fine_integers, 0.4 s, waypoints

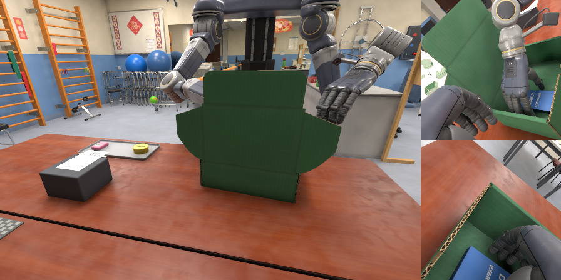R 482 56 733, 0 0 -100, 8 100 0, 79, tips 15 -1 125, 21 93 126, 4 94 125, -12 94 122, -28 93 107. L 440 207 892, 12 -14 -98, -64 75 -18, 42, tips 15 -18 125, 21 -75 125, 3 -75 125, -13 -76 122, -28 -78 110. Base. Camera 1011 24 1052, -90 -22 -38, -24 97 -2
48195,5565,73283,-1276,-31378,20,7942,1532,-74,12465,2127,9329,12554,383,9409,12528,-1222,9428,12181,-2763,9286,10727,43951,20743,89213,-10616,28768,-2600,4218,1527,-1784,12461,2087,-7521,12541,349,-7481,12521,-1256,-7587,12152,-2775,-7792,10953,0,0,0

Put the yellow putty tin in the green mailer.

48179,5569,76357,-1277,-31378,22,7975,1544,-137,12459,2122,9351,12551,390,9388,12522,-1217,9451,12179,-2754,9297,10721,43954,20741,89212,-10614,28766,-2583,4250,1484,-1747,12376,2047,-7536,12536,353,-7468,12527,-1256,-7598,12120,-2783,-7807,10952,0,-13,-1
